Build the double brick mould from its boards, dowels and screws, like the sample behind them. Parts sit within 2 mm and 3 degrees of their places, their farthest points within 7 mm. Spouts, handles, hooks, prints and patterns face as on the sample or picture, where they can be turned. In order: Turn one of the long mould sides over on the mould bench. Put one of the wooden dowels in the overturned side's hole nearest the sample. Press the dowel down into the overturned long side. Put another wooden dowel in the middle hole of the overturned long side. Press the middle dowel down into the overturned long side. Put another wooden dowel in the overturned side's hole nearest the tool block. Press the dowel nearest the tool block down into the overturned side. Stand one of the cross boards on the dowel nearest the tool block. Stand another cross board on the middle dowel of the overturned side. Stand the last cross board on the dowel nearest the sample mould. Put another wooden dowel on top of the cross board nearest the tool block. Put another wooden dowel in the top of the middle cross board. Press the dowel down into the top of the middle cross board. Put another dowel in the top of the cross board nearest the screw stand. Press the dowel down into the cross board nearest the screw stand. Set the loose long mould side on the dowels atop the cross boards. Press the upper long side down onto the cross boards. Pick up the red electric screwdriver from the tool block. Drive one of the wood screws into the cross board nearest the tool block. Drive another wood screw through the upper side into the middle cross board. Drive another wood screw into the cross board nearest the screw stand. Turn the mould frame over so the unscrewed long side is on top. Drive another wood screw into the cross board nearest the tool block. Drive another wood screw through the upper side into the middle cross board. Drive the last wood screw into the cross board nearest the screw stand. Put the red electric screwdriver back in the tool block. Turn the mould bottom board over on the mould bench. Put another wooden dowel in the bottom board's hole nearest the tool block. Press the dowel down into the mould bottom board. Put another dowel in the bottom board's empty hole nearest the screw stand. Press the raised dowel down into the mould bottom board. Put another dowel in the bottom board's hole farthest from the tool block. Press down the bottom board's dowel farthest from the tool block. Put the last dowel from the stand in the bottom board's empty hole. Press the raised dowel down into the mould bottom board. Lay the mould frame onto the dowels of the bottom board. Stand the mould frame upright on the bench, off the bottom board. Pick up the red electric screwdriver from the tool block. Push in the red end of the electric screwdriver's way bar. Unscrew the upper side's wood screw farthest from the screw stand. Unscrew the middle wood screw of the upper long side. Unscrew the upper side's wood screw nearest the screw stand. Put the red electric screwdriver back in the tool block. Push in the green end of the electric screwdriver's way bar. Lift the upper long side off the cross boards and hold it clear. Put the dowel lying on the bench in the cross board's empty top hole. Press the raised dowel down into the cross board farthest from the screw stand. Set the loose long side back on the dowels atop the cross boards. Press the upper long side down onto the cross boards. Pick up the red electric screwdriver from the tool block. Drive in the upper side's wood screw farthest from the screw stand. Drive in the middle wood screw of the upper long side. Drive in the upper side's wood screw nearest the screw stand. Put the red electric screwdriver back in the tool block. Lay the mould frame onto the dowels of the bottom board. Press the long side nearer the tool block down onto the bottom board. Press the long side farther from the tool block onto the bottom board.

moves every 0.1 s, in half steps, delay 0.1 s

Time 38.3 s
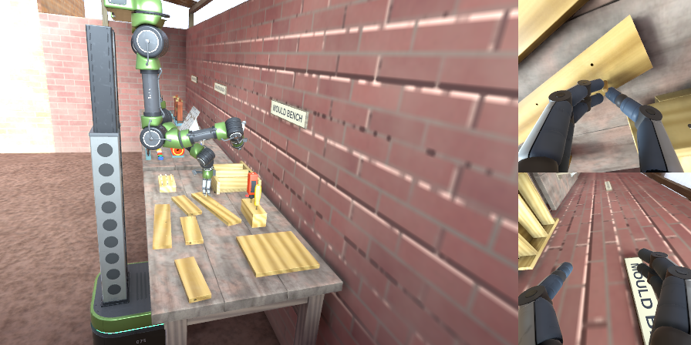C519 R484588657512499599500400499094t500444646i512555647m488555647e392585596 L441677673500600500507500600002t500510645i512490647m488492646e371583692

L498498500t500501500i500499500m500499500
L498480500t500503500i500498500m500497500
L496464498i500498500
L491460488
L485472481
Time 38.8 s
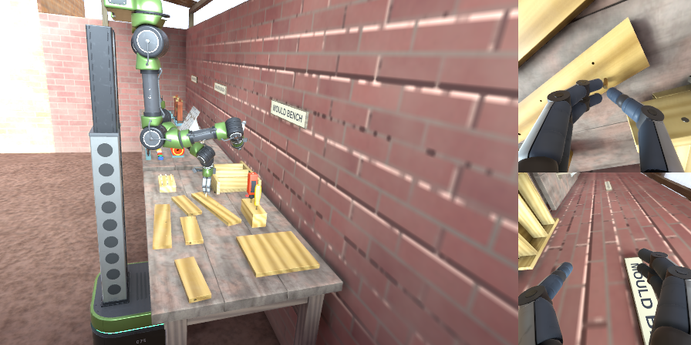C519 R484588657512499599500400499094t500444646i512555647m488555647e392585596 L441673673500600500506500600006t500512645i512489647m488489646e370583692

L487484481m500499500
hold
Li500500499
hold
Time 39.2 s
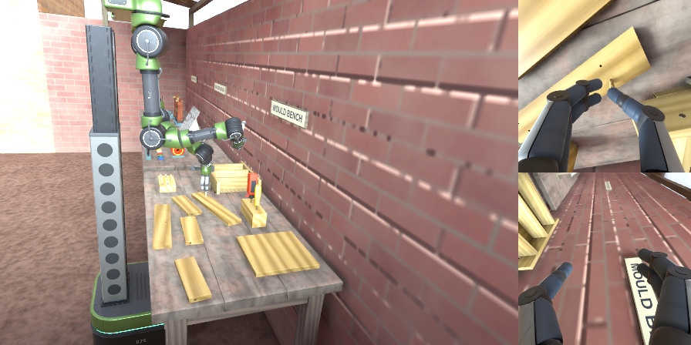C519 R484588657512499599500400499094t500444646i512555647m488555647e392585596 L440671670500600500507500600008t500513645i512488647m488488646e368584693

hold
L498506502
L498512500
L498518500
L500518500
